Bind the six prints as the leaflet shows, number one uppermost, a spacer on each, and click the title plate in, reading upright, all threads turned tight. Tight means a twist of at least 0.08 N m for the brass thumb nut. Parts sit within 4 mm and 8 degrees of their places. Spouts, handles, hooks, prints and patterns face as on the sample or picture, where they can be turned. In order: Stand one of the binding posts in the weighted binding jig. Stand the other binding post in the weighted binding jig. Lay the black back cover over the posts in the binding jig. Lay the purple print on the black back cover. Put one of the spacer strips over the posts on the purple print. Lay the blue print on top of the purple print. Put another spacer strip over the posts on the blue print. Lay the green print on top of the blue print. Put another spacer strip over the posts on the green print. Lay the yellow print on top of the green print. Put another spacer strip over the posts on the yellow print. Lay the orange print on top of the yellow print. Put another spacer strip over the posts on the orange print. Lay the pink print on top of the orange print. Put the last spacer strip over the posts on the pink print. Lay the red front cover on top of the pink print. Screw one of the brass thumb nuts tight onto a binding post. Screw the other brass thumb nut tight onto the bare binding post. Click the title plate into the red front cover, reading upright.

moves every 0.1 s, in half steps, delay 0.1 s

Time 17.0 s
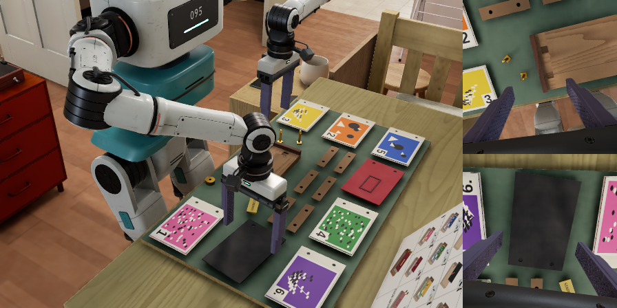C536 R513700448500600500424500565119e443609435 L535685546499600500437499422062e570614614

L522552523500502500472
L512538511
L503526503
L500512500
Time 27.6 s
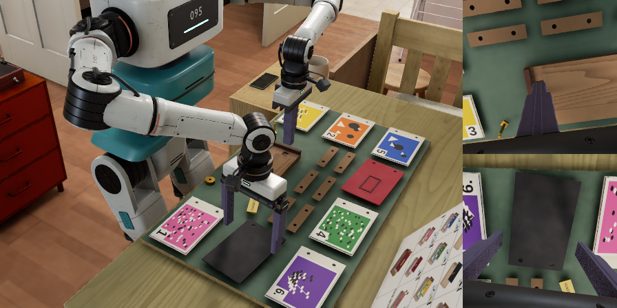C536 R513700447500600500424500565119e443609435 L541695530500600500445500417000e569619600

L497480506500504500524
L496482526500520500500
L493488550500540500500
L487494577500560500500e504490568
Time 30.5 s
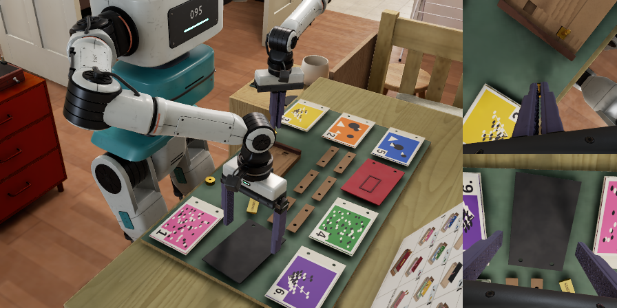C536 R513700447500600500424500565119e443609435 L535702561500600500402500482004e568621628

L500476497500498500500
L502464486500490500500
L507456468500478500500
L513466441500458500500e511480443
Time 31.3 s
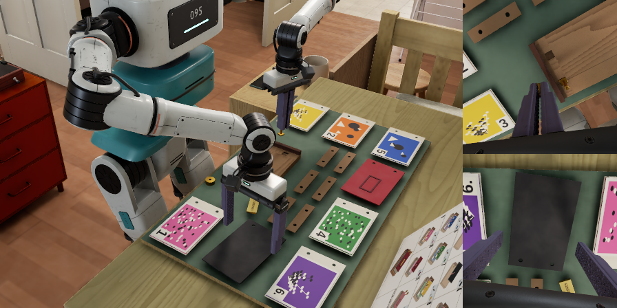C536 R513700447500600500424500565119e443609435 L539692539500600501427500431004e570616607

L513510441499454499500
L507514466499474499500
L502516486499490499500
hold
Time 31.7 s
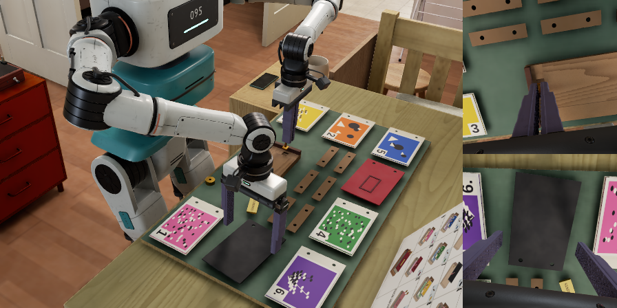C536 R513700447500600500424500565119e443609435 L541695530500600501445501417004e569618599

L500504500
hold
hold
L499504501
L499510501
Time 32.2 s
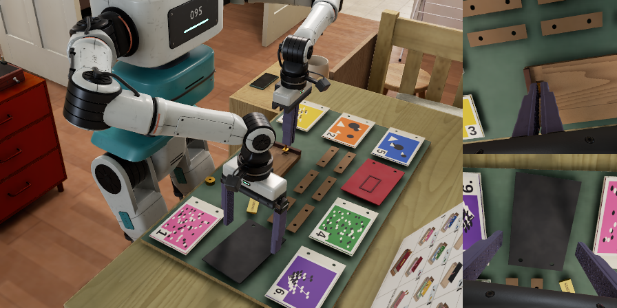C536 R513700447500600500424500565119e443609435 L541695530500600500445501417004e569619599

L499512501
L500512500
L499510499
L499506499
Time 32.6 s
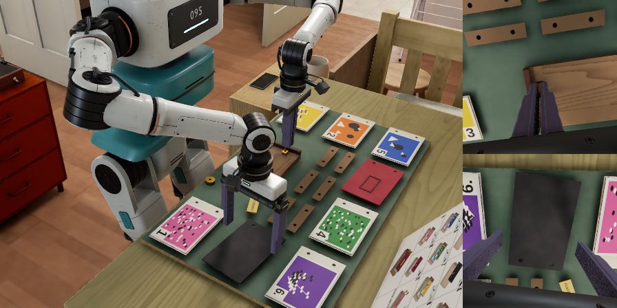C536 R513700447500600500424500565119e443609435 L541697531500600500445501417004e569620599

hold
L503500500
hold
R500502500 L503500503
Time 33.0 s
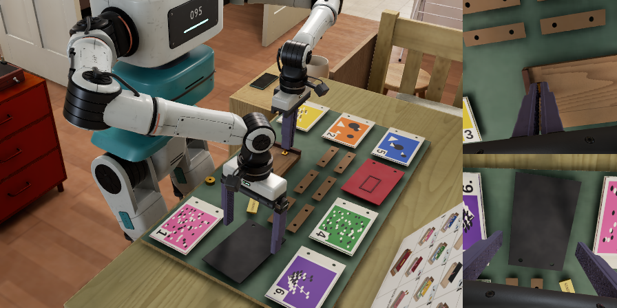C536 R513700447500600500424500565119e443609435 L541698530500600500445501417004e569620599

R500512500499498501500 L500500503
R500522500 L497500503
R500528500 L497502500
R500528500 L497502497
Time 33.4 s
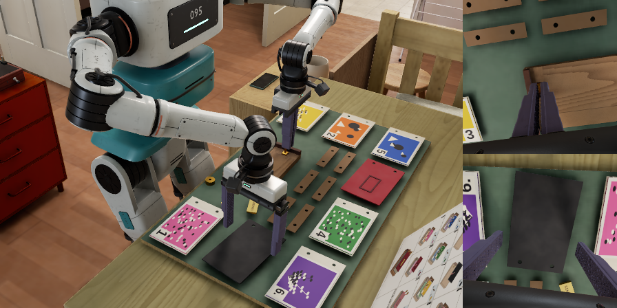C536 R513703447499600500423500564119e444611435 L541698531500600500445500417004e569620599

R500522500 L499504499
R500514500 L500508500
hold
hold
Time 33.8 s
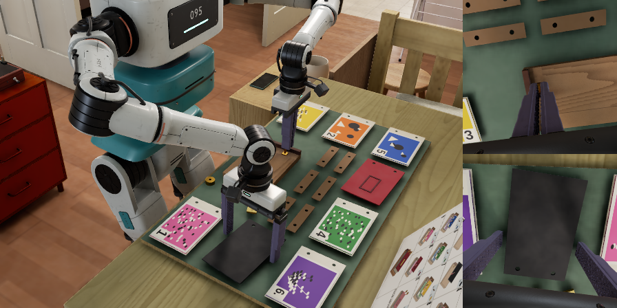C536 R513708447499600500423500564119e445612435 L541699531501600500445501417004e569621599

hold
R500500500500500500479 L500502500499500501515
hold
hold
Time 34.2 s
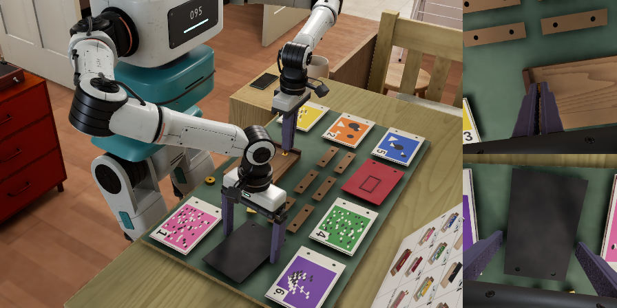C536 R513708447499600500423500564119e445613435 L541699531500600500445500417004e569621600

hold
hold
hold
R500492500501500499493 L500490500
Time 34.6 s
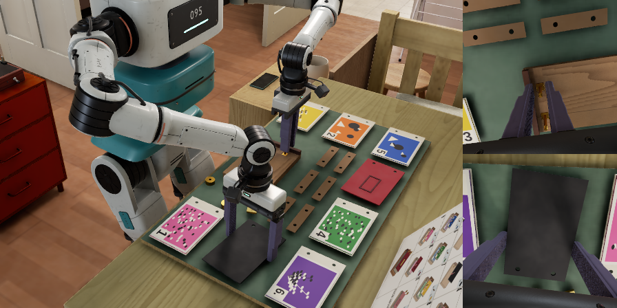C536 R513708447499600500423500564104e445613435 L541700531500600500445500417019e569621600

R500480500501500499504 L500476500
R502462507 L509468502500496500540
R504444517e500470503 L524468506501486499540
R506440541499498501500 L553474510500472500540
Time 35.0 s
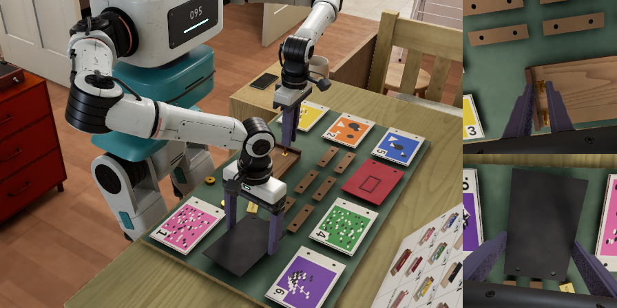C536 R514700449500600500423500564104e443609435 L543694531500600500449500414019e569618601

R511454569499496501500 L583484515500456500540
R515472588 L603492520500444500540
R516488598501496501500 L607498521500442500540
R517498601501494501500 L607500521500442500539e501494528
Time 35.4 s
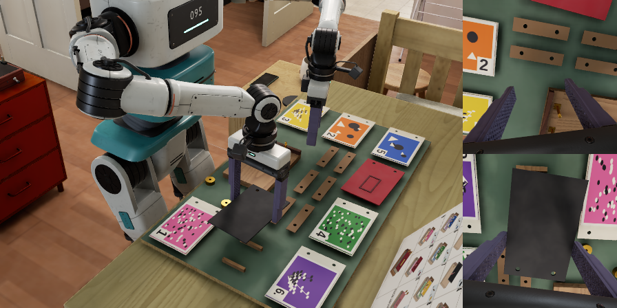C536 R517693467500600499421500562104e451605438 L564691535500600500485500401100e570618610

R517500601 L609500523500440500500
R517500601501496499500e560490529 L610500521501440499500
R515502600501496499500e563490535 L607502521501440499500
R515500600500496500500 L607500521500442497500
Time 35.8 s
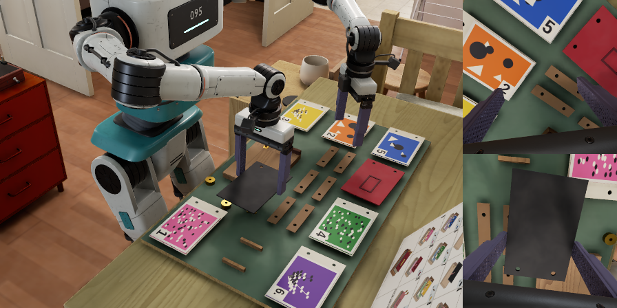C536 R521693489500600499419500559104e465603444 L588691540499600500531501405119e570617612

R517500601500496500500 L610500521500442497500
R515500600503496500500 L609502520500442497500
R516500598503496500500 L607504518500442497500
R516500590501496499500 L596516516500448497500
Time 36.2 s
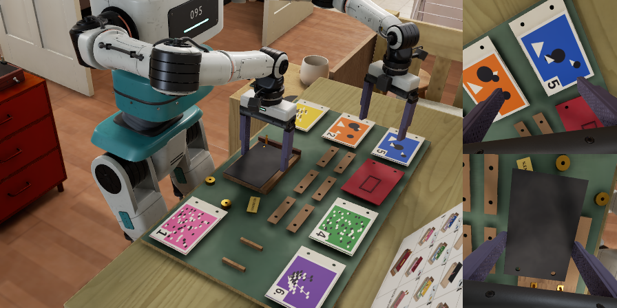C536 R524693511499600500418500557104e480603455 L612692544499600500569501428119e570618606

R514502577501496499500 L574534513500458497500
R510504558 L547542507500474497500
R505504537500498500500 L523536502500490497500
R502504518 L507524498
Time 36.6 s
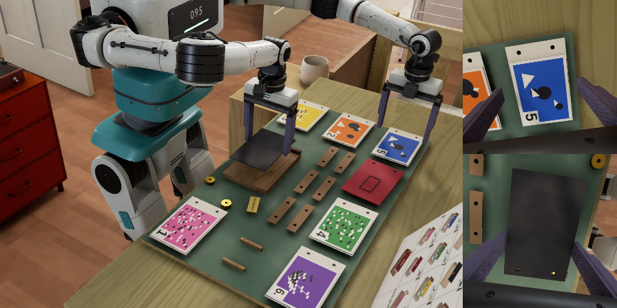C536 R527694525500600500417500555104e488604464 L623699547499600500584500445119e568623597

R502502507
hold
hold
hold
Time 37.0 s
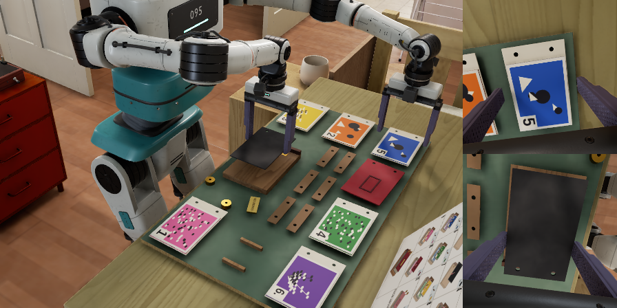C536 R527694526500600500416500555104e489605465 L623700546500600500583500445119e568623597

R500504500
R501506499
R501508499
R500508500
R500508500
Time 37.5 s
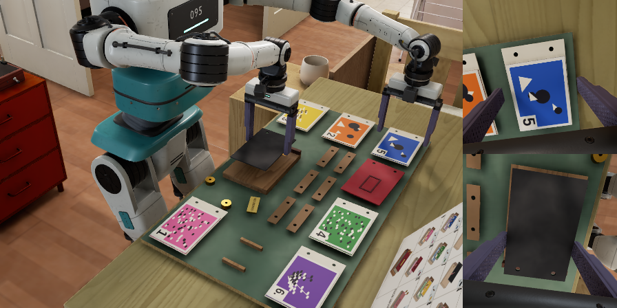C536 R527695525500600499416500555104e489605465 L623700546500600500583500445119e568623597

R500510500
R500516500
R500520500e501504501
R500528500e503508503
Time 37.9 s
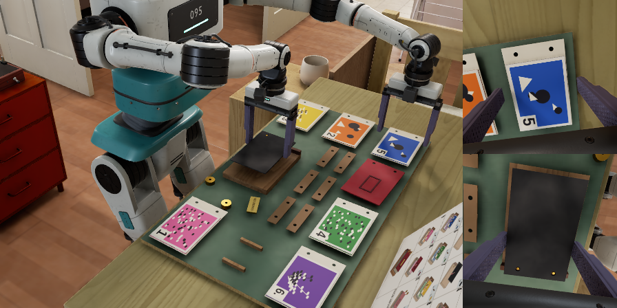C536 R527698526500600500416500555104e490607465 L623700546500600500583500445119e568623597

R500534500
R500528500
R500520500
R500510500
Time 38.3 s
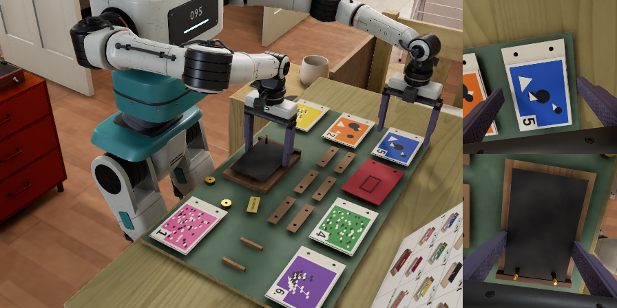C536 R527705525500600499416500555104e490610466 L623700546500600500583500445119e568623597

hold
hold
R500502500500500500513
hold
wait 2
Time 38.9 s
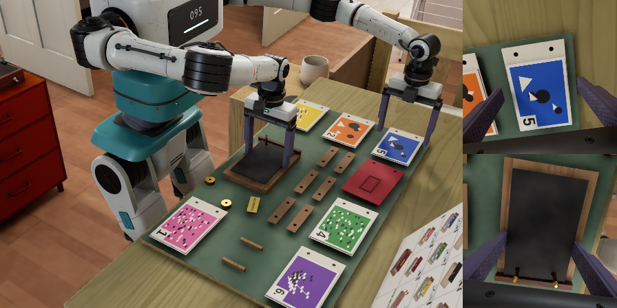C536 R527705525500600500416500555109e490610466 L623700546500600500583500445119e568623597

hold
hold
R497494500
R497480500
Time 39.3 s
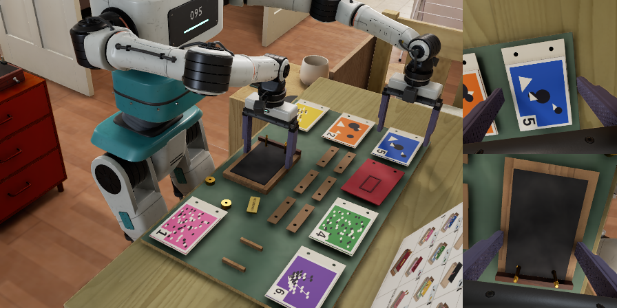C536 R527705525500600500416500555117e490610466 L623700546500600500583500445119e568623597

R502460491500500500503
R504444477
R507444453
R513458426
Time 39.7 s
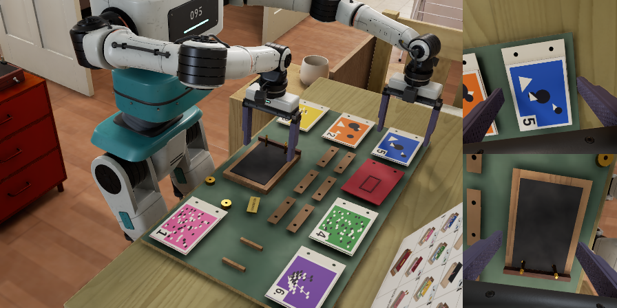C536 R528694520500600500416500555120e486604462 L623700546500600500583500445119e568623597

R516478404
R516492396
R516498396
R519500396
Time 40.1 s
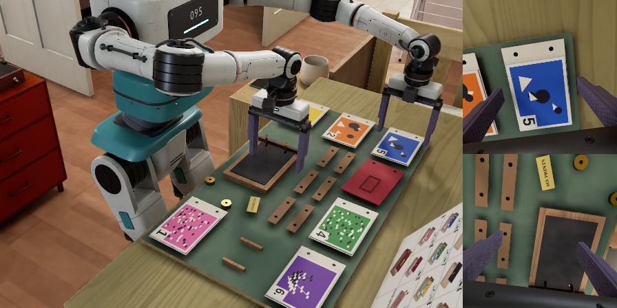C536 R531691498500600500416500555120e476604451 L623700546500600500583500445119e568623597

R517502394e460500470
R517502394
R517498397
R516500396
